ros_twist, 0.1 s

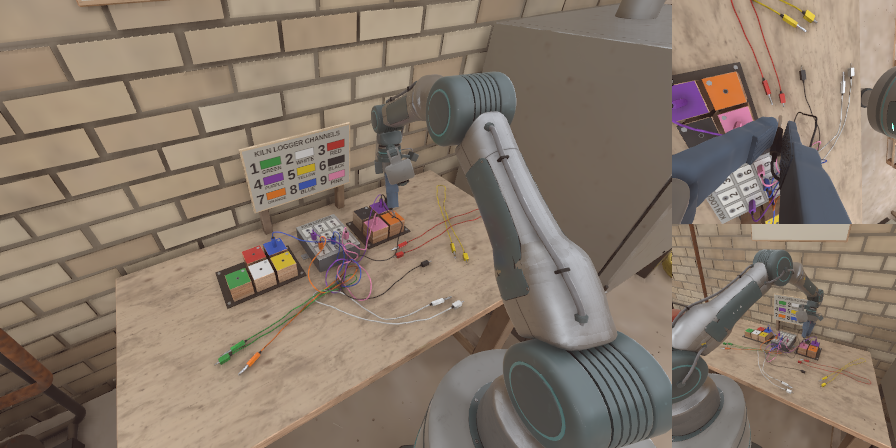R 618 -225 187, -29 6 -96, -79 55 27, 10. Base. Camera 45 324 760, 66 -40 -64, -54 -84 -3

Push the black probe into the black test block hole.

twist: {linear: {x: 0.198, y: -0.017, z: 0.040}, angular: {x: 0.74, y: -0.72, z: 0.23}}
gripper: {position: 0.000}
cmd_vel: {linear: {x: 0.000, y: 0.000}, angular: {z: 0.00}}
